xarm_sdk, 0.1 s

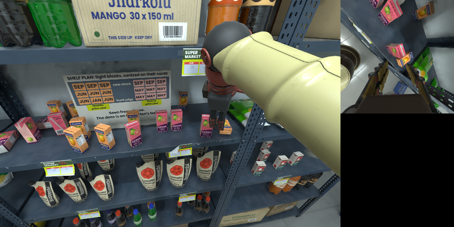R 426 -63 135, 42 -34 -84, 68 -49 54, 58. Base. Head -10 32. Camera 60 176 400, 83 -15 -53, -17 -98 0
arm.set_servo_cartesian([426.4, -63.1, 135.2, 147.1, 1.5, 53.5])
arm.set_gripper_position(370)
base.move(0.0, 0.0, 0.0)
head.move(-10.0, 32.0)

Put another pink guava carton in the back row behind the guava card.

arm.set_servo_cartesian([427.2, -53.8, 133.8, 151.9, -4.9, 47.8])
base.move(0.1, -0.2, 0.0)
head.move(-10.1, 32.2)
